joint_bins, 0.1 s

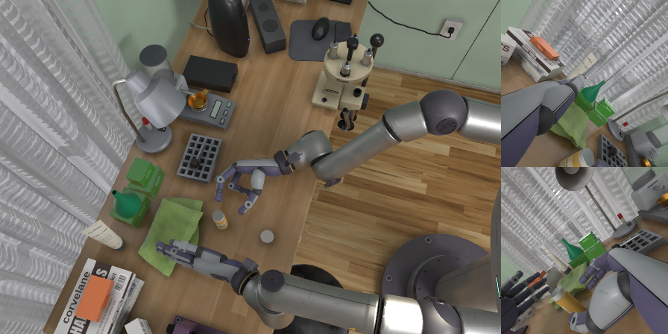R joints -9 69 69 -33 -30 87, 811 3 52, 35 90 -25, 93 -36 -1, 51, tips 16 17 137, 26 85 138, 6 85 138, -11 30 88. L joints -2 71 28 51 25 13, 850 82 104, 37 -90 -22, -90 -40 14, 34, tips 61 -114 82, 33 -159 105, 5 -170 111, -22 -160 106. Camera 632 315 1025, 14 -39 -91, -98 -18 -7

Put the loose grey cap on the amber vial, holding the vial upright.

126 132 122 129 131 128 108 128 129 128 128 127 128 128 126 128 128 128 128 126 121 137 118 124 125 81 128 128 128 128 128 128 128 128 128 128 128 128
